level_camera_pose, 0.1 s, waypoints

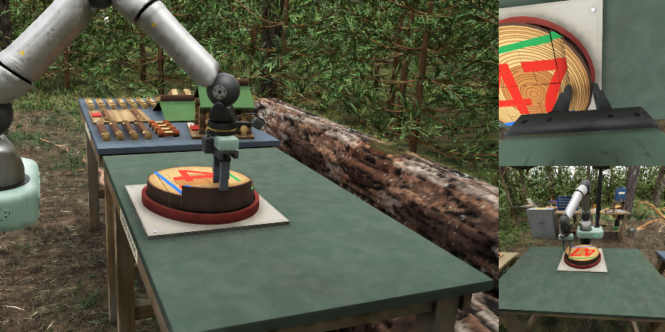R -53 392 1208, 0 100 1, 36 1 -93, 40. Base. Camera 497, 1 28 96, 100 -4 0
R487598552500600501536501407040 B500500500

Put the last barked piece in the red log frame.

R487603552500600500537500407030 B500499500
